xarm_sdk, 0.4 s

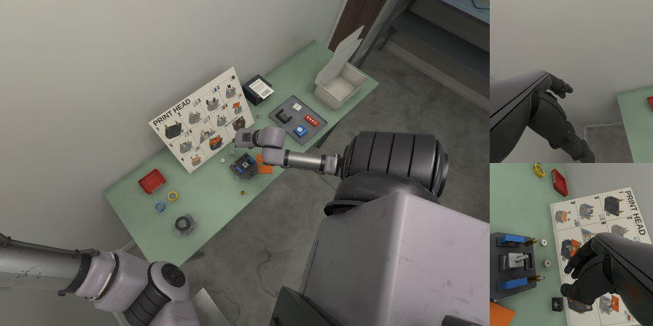R 350 -428 967, 13 -37 -92, 94 34 0, 17, tips 15 31 124, 22 63 126, 5 62 125, -11 40 66, -27 38 59. L 606 140 1349, 0 0 -100, -100 0 0, 96, tips 15 12 123, 26 -105 124, 5 -106 125, -16 -106 122, -40 -102 103. Base. Head -66 68. Camera 183 -52 1764, 15 -34 -93, -92 -40 0
right.set_servo_cartesian([349.8, -428.1, 967.2, 179.9, 22.9, 109.6])
right.set_gripper_position(148)
right.move_thumb(14.7, 31.1, 124.2)
right.move_index(21.9, 63.3, 125.9)
right.move_middle(5.0, 62.3, 125.2)
right.move_ring(-11.3, 39.9, 65.9)
right.move_little(-27.1, 37.8, 59.1)
left.set_servo_cartesian([606.4, 140.4, 1349.1, -180.0, 0.0, -90.0])
left.set_gripper_position(850)
left.move_thumb(15.0, 12.0, 123.1)
left.move_index(25.9, -105.4, 124.4)
left.move_middle(5.0, -106.2, 125.3)
left.move_ring(-16.1, -106.4, 121.7)
left.move_little(-39.7, -102.0, 103.2)
base.move(0.0, 0.0, 0.0)
head.move(-66.4, 67.9)

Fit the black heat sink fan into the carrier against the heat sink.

right.set_servo_cartesian([365.0, -514.2, 937.3, 180.0, 20.8, 69.5])
right.move_thumb(14.8, 31.1, 124.2)
right.move_index(21.4, 63.4, 125.9)
right.move_middle(5.0, 61.9, 125.2)
right.move_ring(-11.5, 39.8, 65.5)
right.move_little(-27.5, 38.5, 58.4)
left.set_servo_cartesian([606.5, 140.3, 1349.1, -180.0, 0.0, -90.0])
base.move(0.0, -0.1, 0.0)
